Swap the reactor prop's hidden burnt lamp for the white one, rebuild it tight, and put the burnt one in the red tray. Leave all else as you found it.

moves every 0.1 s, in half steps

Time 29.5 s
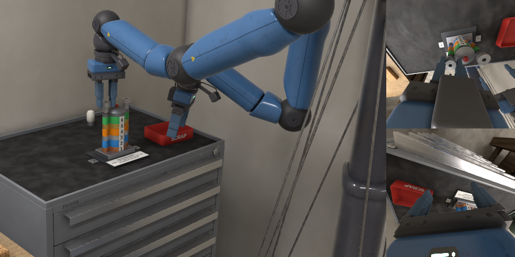C521 R501658664481598503479499402094e583635651 L451639656500600500583500555027e506591600

L501500502500382500500
L501500502499382498500
L501500502499380498500
L501500502500380500500
L501500502500382500500
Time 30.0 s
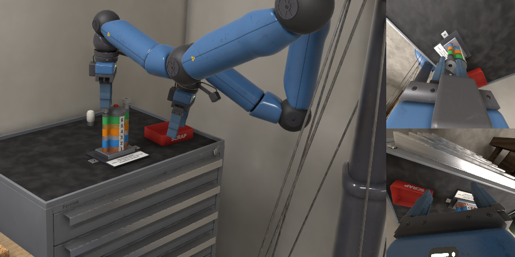C521 R501658664481598503479499402094e583635651 L451639656500600500486500599027e506591600

L501500502500382500500
L501500502500382500500
L501500502500382500500
L501500502500382500500
L501500502500380500500
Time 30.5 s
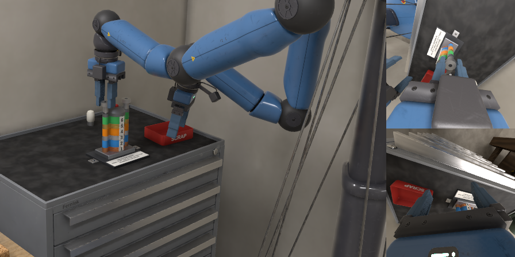C521 R501658664481598503479499402094e583635651 L450639656500600500405500530027e506591600

L501500502499380498500
L501500502499390498510
L501500502500428500500
L501500502500478500500
L500500500500540500500
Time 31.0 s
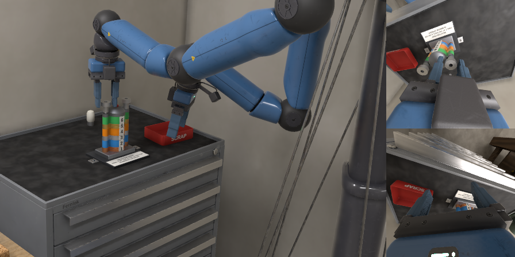C521 R501658664481598503479499402094e583635651 L451639657500600500404500471037e506591600

L501498497500592500500
L501500497499616498500
L502500499499618498500
L500498500502618499500
L500498500502618499500
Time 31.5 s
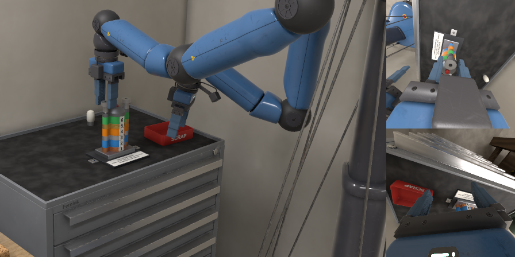C521 R501658664481598503479499402094e583635651 L451639656500600500429500571037e506591600

L500500500500618500500
L500500500500618500500
L500500500500618500500
L500500500500618500500
L502500499500620500500
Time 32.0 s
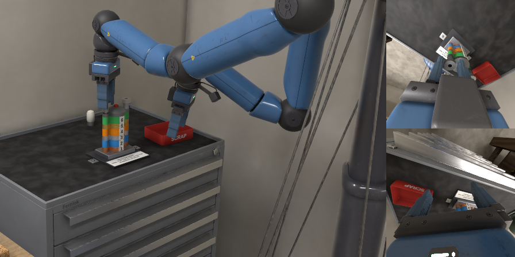C521 R501658664481598503479499402094e583635651 L451639656500600500533500594037e506591600

L502498499500618500500
L500500500500618500500
L500500500500618500500
L500500500502618499500
L500500500502618499500
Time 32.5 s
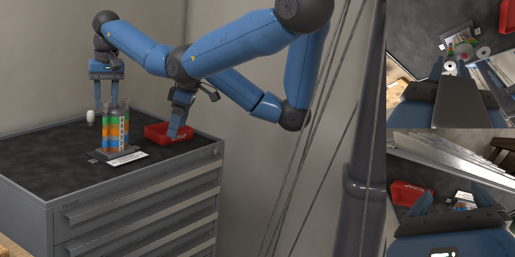C521 R501658664481598503479499402094e583635651 L451639657501600500599499511037e506591600

L500500500500618500500
L502498499500618500500
L502498499500618500500
L500500500501618502500
L500500500501618502500
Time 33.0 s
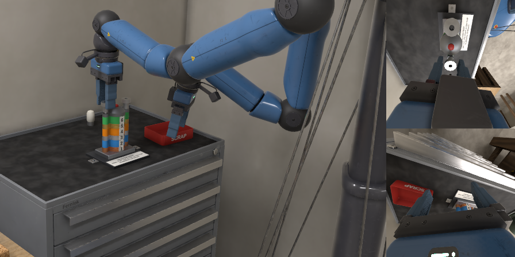C521 R501658664481598503479499402094e583635651 L451639656500600500553500415037e506591600

L500500500500620500500
L500500500500618500500
L500500500500610500479
L502500499500574500500
L502498499500532500500
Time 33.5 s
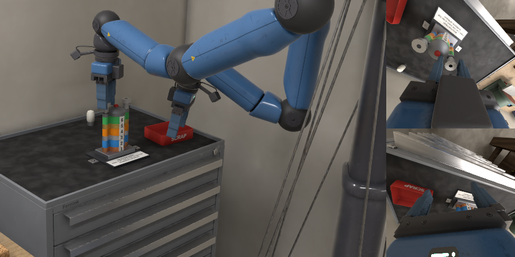C521 R501658664481598503479499402094e583635651 L451639656500600500467500405033e506591600

hold
hold
hold
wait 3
L501500502500450500500
L501500502500400500500
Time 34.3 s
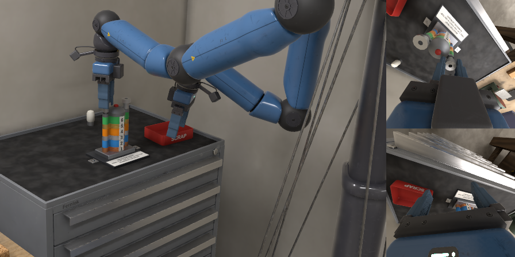C521 R501658664481598503479499402094e583635651 L451639656500600500491500400027e506591600

L500500500500384500500
L500500500500382500500
L500500500500380500500
L500500500500380500500
L500500500500382500500
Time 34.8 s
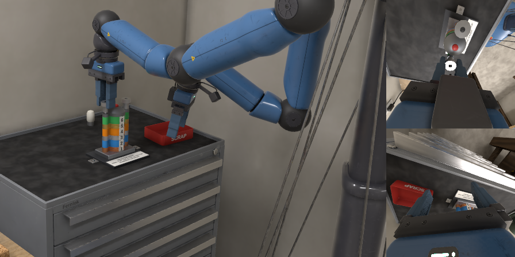C521 R501658664481598503479499402094e583635651 L451639656500600500586500449027e506591600

L500500500500382500500
L500500500500382500500
L500500500500382500500
L502500499500382500500
L502500499500380500500
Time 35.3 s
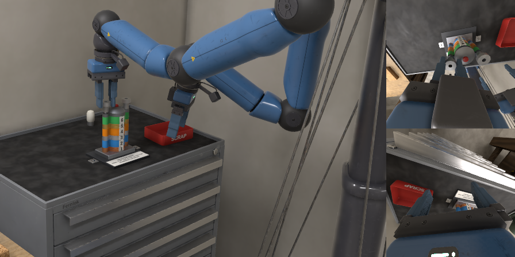C521 R501658664481598503479499402094e583635651 L450639656500600500583500555027e506591600

L502500499499382498500
L503500501499382498500
L503500501500382500500
L503500501500382500500
L503500501500382500500
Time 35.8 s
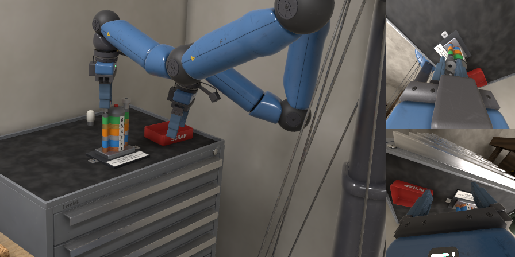C521 R501658664481598503479499402094e583635651 L450639656500600500486500599027e506591600

L503500501500382500500
L503498501500382500500
L501498502500380500500
L501498502500382500500
L501496502500382500500
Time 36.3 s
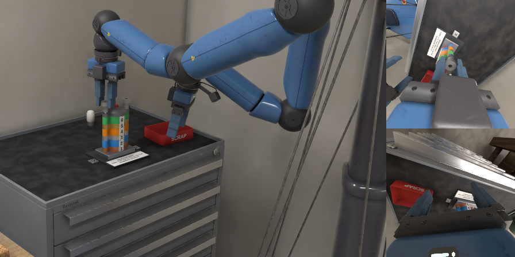C521 R501658664481598503479499402094e583635651 L451639656500600499405500531027e506591600

L501494502502382499500
L501494502502390499500
L501496502500430500500
hold
hold
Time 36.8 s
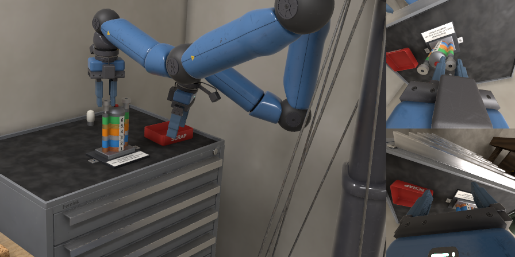C521 R501658664481598503479499402094e583635651 L451638656500600500406500467027e506591600

hold
L500492500
L500486500
L501480502
L502478499500502500500
L496488489500516500500
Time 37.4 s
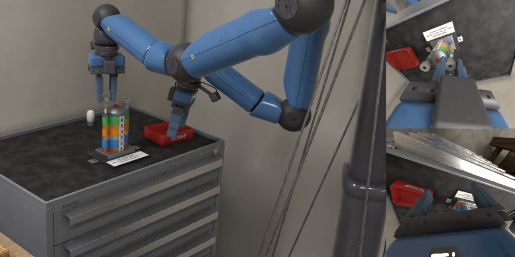C521 R501658664481598503479499402094e583635651 L451634657500600500405500468027e506590601

L491500475500534500500
L486508459500554500500
L481512449500572500500
L479516443500580500500
L478518441500584500500
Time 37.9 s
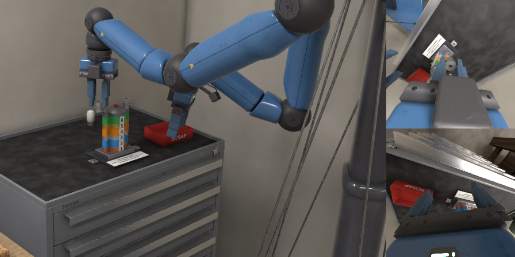C521 R501658664481598503479499402094e583635651 L447636647500600500401500514027e505596594

L478524441500586500500
L478528441500588500500
L478534441500588500500
L477540439500586500500
L477550439498586501500
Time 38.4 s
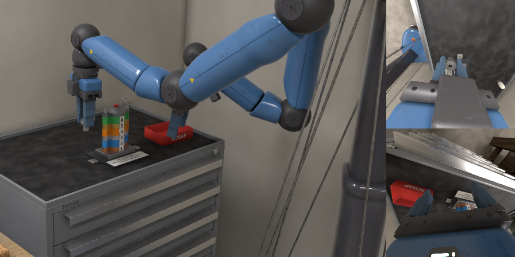C521 R501658664481598503479499402094e583635651 L440645629500600500450500586027e504603584

L478558441498588501500
L478564441500588500500
L479566443500586500500
L481568449500578500500
L485568456500564500500
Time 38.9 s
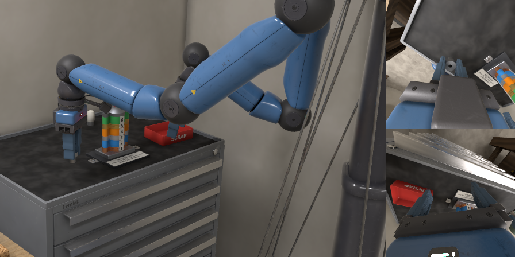C521 R501658664481598503479499402094e583635651 L434663613501600500527500596027e504608576

L491560471500540500500
L497548490501518502500
L499532498
L500518500
L500508500
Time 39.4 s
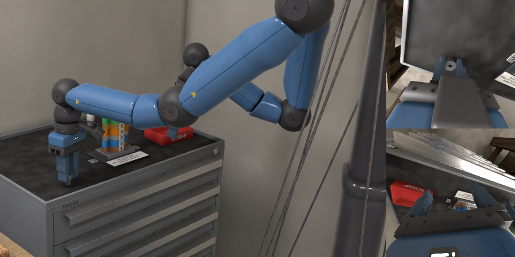C521 R501658664481598503479499402094e583635651 L433675609500600500545500589027e504608574

hold
hold
L501502502500500500511
hold
hold
hold
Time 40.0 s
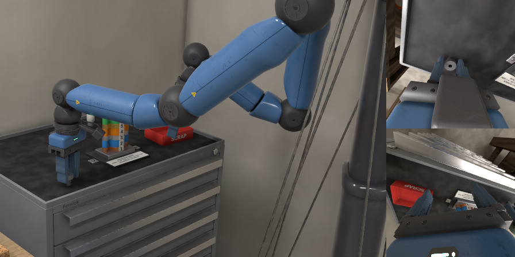C521 R501658664481598503479499402094e583635651 L433676610500600500545500589038e504608574

L500500500
hold
L500488500
L502468499
L507450512500514500500
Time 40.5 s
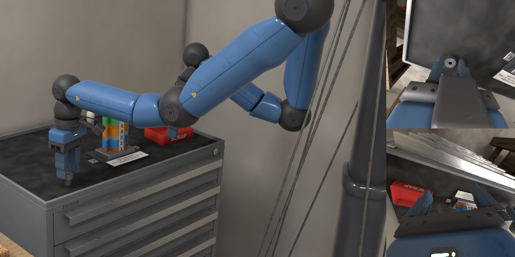C521 R501658664481598503479499402094e583635651 L433672610500600500545500589038e504609574

L519440533500538500500
L528432553499558498500
L535428567499574498500
L539426574500582500500
L540428576500584500500
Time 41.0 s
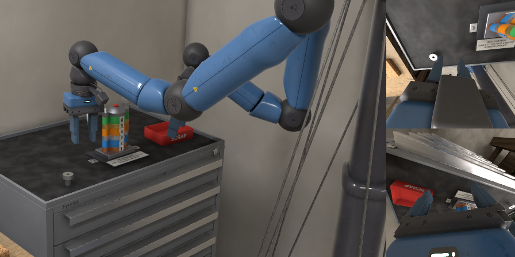C521 R501658664481598503479499402094e583635651 L442652626500600500590500544038e507607581

L538430573500584500500
L536432572500584500500
L535440570501584502500
L533450567503586505500
L530462561504586507500
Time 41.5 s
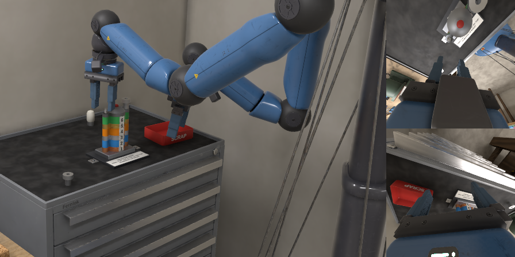C521 R501658664481598503479499402094e583635651 L450637644498600501596502472038e509601592

L527470556502586503500
L527478552497586499500
L525484545494586497500
L523492542495586496500
L521498541498586497500
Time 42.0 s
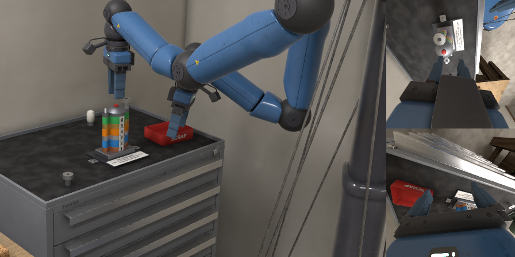C521 R501658664481598503479499402094e583635651 L458631659500600500538500407038e510594601

L519500542500586500500
L521500541501588502500
L519502538500584500500
L517504534500576500500
L512512525500556500500
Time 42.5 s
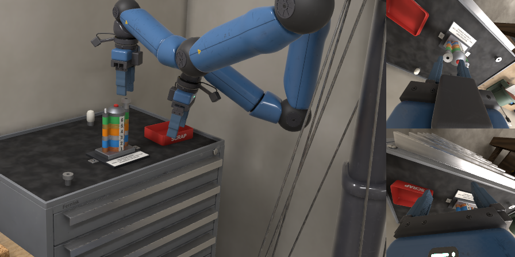C521 R501658664481598503479499402094e583635651 L463632669500600500463500407038e511588607

L508522514500530500500
L503526505503512501500
L500530500
L499524498500500500500
hold
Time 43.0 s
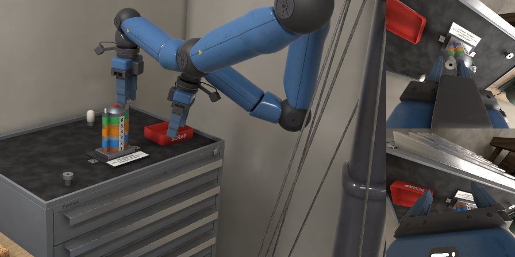C521 R501658664481598503479499402094e583635651 L464639670500600500455500411038e512588608

L500500500500500500479
hold
hold
L500500500
hold
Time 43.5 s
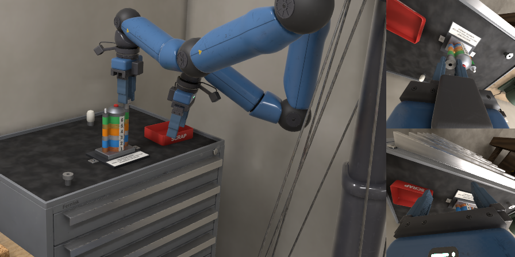C521 R501658664481598503479499402094e583635651 L463639670500600500455500411026e512588608

hold
hold
hold
L501500502500482500500
L501500502500462500500
L501500502500444500500
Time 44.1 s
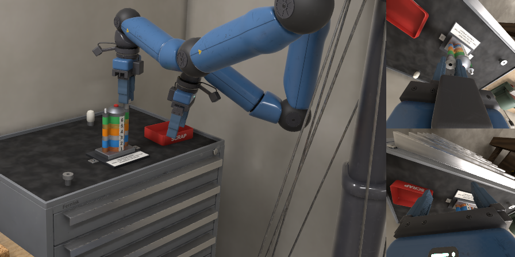C521 R501658664481598503479499402094e583635651 L463639670500600500473500404025e512588608

L501500502500428500500
L501500502500406500500
L501500502500390500500
L501500502500382500500
L501500502500380500500
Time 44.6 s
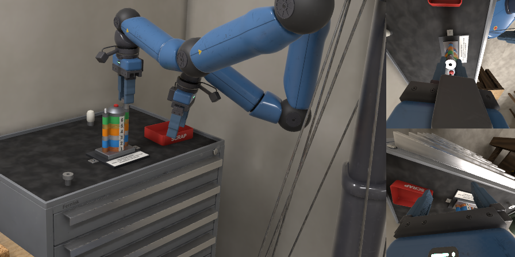C521 R501658664481598503479499402094e583635651 L463639670500600500563500423025e512588608

L501500502500380500500
L501500502500380500500
L501500502500380500500
L501500502500382500500
L501500502500382500500
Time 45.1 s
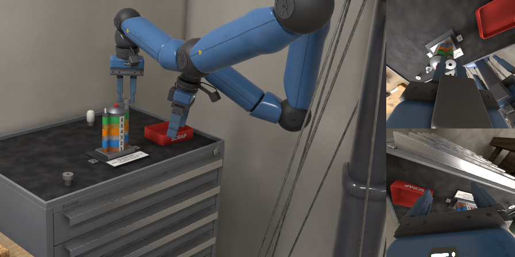C521 R501658664481598503479499402094e583635651 L463639670500600500597500523025e512588608

L501500502500382500500
L501500502500380500500
L501500502500380500500
L501500502500382500500
L501500502500382500500
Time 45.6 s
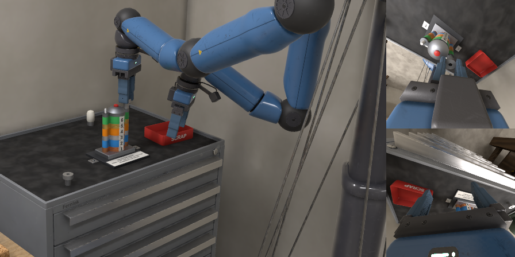C521 R501658664481598503479499402094e583635651 L463639670500600500520500598025e512588608

L501500502500382500500
L501500502500382500500
L501500502500382500500
L501500502500382500500
L501500502500382500500
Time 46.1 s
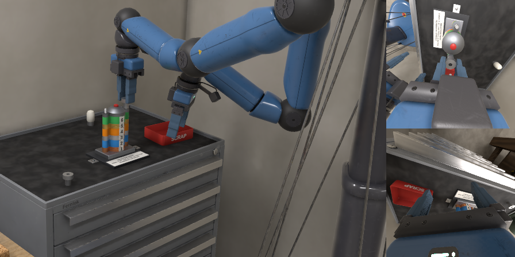C521 R501658664481598503479499402094e583635651 L463639670500600500421500561025e512588608

L501500502500382500500
L501500502500382500500
L501500502500388500512
L501500502500428500500
L501500502500478500500
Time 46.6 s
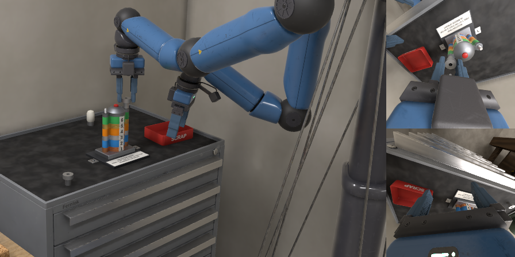C521 R501658664481598503479499402094e583635651 L463639670500600500402500478036e512588608

L501500502500540500500
L500498500500592500500
L501498497500614500500
L501500497500618500500
L499500498500618500500
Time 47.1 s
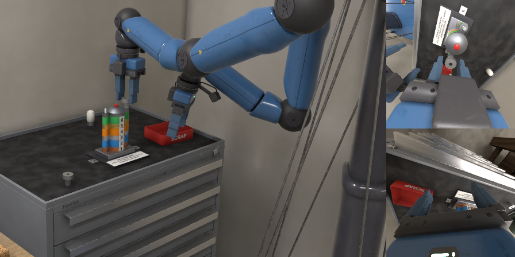C521 R501658664481598503479499402094e583635651 L464639670500600500422500563037e512588608

L500500500500618500500
L500500500500620500500
L500500500500620500500
L500500500500618500500
L502500499500616500500
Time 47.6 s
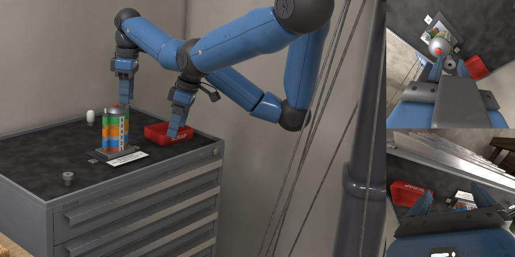C521 R501658664481598503479499402094e583635651 L463639671500600500523500597037e512588608

L502500499500618500500
L500500500500620500500
L500500500500618500500
L500500500500618500500
L500500500500620500500
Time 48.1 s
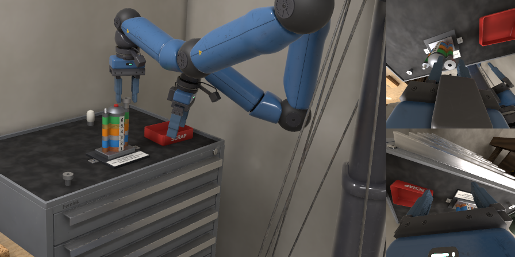C521 R501658664481598503479499402094e583635651 L463639671500600500598500521037e512588607

L500498500500618500500
L502498499500618500500
L502500499500618500500
L500500500500618500500
L500498500501618502500
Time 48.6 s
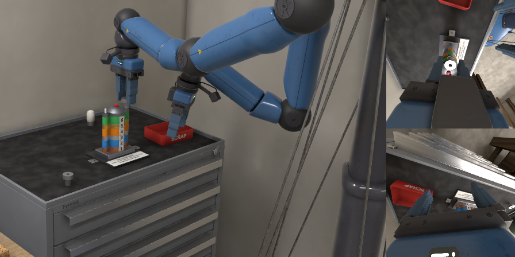C521 R501658664481598503479499402094e583635651 L463639671501600500562500421037e512588608

L500498500501618502500
L500500500500618500500
L500500500500620500500
L500500500500612500479
L502500499500572500500
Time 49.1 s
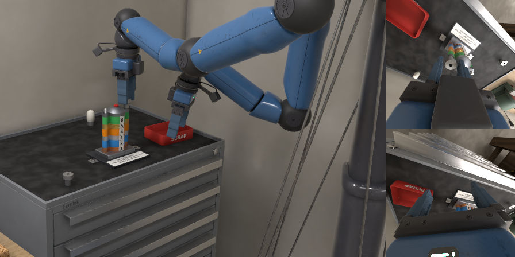C521 R501658664481598503479499402094e583635651 L463639671500600500468500405037e512588608

L500498500500530500500
L500500500500508500500
hold
hold
hold
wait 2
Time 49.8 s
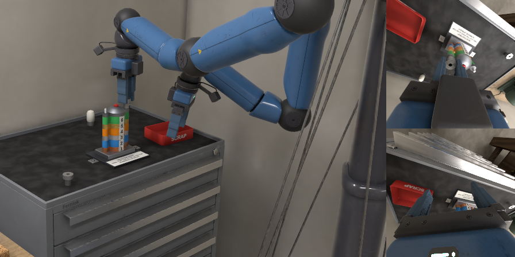C521 R501658664481598503479499402094e583635651 L463639670500600500455500410025e512588608

L501500502500450500500
L501500502500400500500
L501500502500384500500
L501500502500382500500
L501500502500380500500
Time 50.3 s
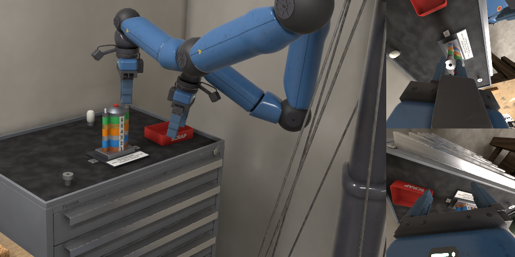C521 R501658664481598503479499402094e583635651 L463639670500600500534500406025e512588608

L501500502500380500500
L501500502500380500500
L501500502500380500500
L501500502500380500500
L501500502500380500500
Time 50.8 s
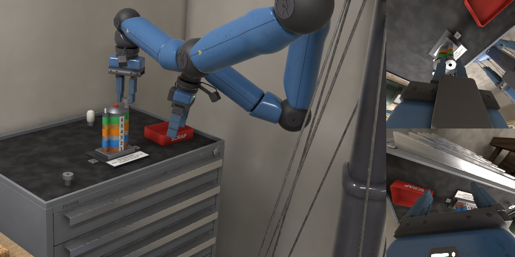C521 R501658664481598503479499402094e583635651 L463639670500600500599500490025e512588608

L501500502500380500500
L501500502500380500500
L501500502500380500500
L501500502500380500500
L501500502499382498500
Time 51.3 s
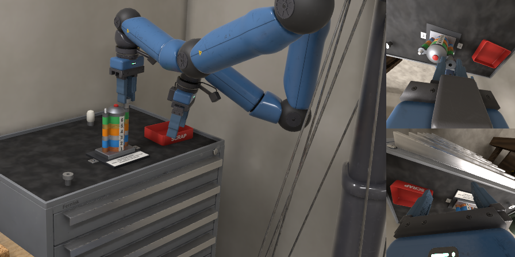C521 R501658664481598503479499402094e583635651 L463639670500600500551500586025e512589607

L501500502499382498500
L501500502500382500500
L501500502500382500500
L501500502500380500500
L501500502500380500500
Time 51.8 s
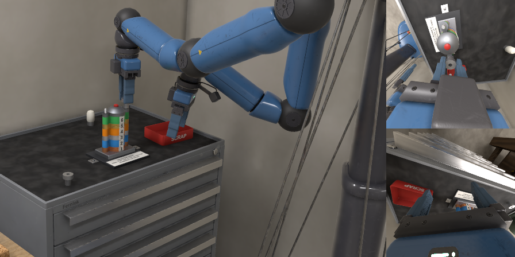C521 R501658664481598503479499402094e583635651 L463639670500600500445500584025e512588608

L501500502500382500500
L501500502500382500500
L501500502500382500500
L501500502500390500512
L501500502500428500500
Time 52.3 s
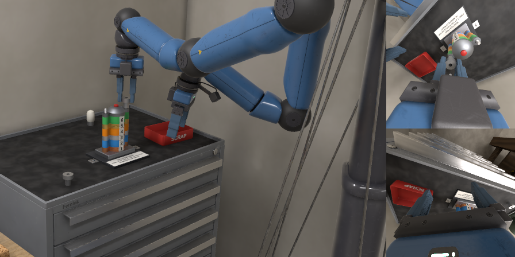C521 R501658664481598503479499402094e583635651 L463639670500600500401500489025e512588608

L501500502500476500500
L501500502500540500500
L500500500500594500500
L500498500500616500500
L501498497500616500500
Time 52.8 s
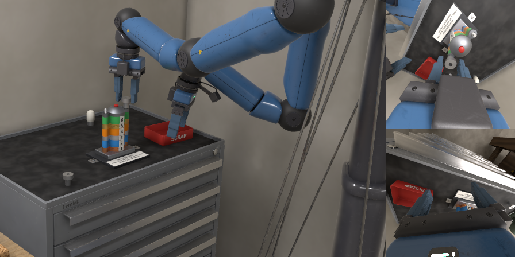C521 R501658664481598503479499402094e583635651 L464639671500600500406500534037e512588608

L501500497500618500500
L500500500500618500500
L500500500500618500500
L500500500500618500500
L500500500500618500500
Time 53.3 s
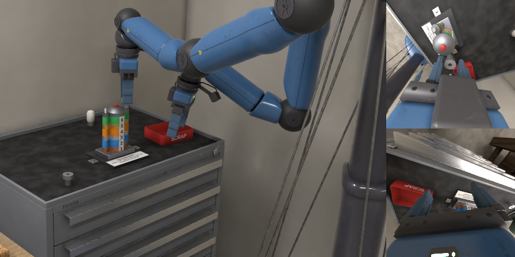C521 R501658664481598503479499402094e583635651 L463639670500600500489500599037e512588608

L500500500500620500500
L502500499500620500500
L502500499500618500500
L500500500500618500500
L500500500500618500500
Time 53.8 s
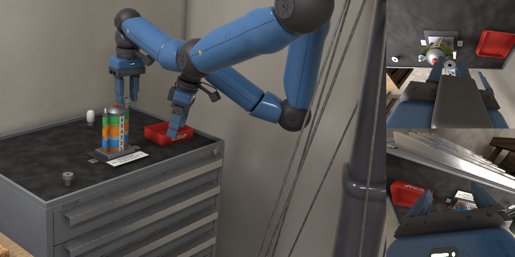C521 R501658664481598503479499402094e583635651 L464639671500600500585500553037e512588608

L500498500500618500500
L500498500500618500500
L500500500500618500500
L500500500500618500500
L502498499501620502500
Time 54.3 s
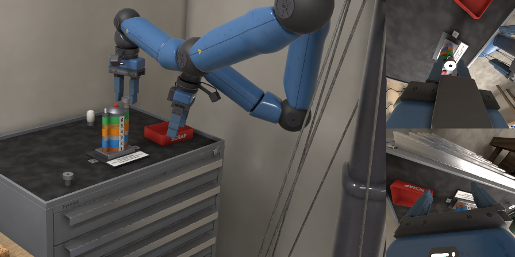C521 R501658664481598503479499402094e583635651 L463639671501600500590499456037e512588608

L502498499501620502500
L500500500500618500500
L500500500500618500500
L500500500500618500500
L500500500500610500479
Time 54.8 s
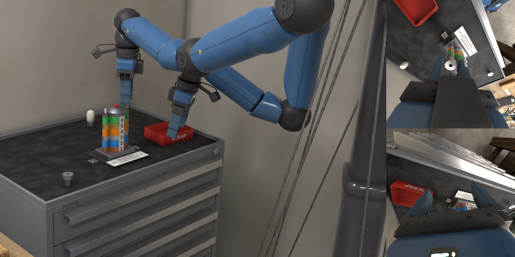C521 R501658664481598503479499402094e583635651 L464639670500600500488500401037e512588608

L500498500500572500500
L502500499500532500500
hold
L501500502
hold
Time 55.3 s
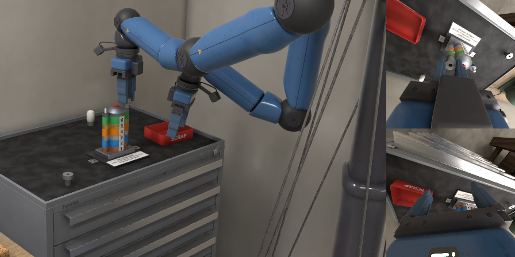C521 R501658664481598503479499402094e583635651 L463639670500600500455500411026e512588608

hold
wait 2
L501500502500450500500
L501500502500400500500
L501500502500382500500
L501500502500380500500
